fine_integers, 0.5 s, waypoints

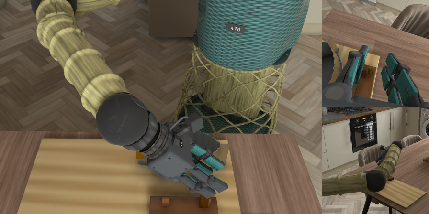R 803 93 141, -27 66 -70, 92 38 0, 39. Camera 1210 147 710, -67 -27 -69, -39 92 2
80257,9342,14134,-13422,-20108,-5678,3900

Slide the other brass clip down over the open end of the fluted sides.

80264,9324,11912,-13401,-19979,-5664,3900
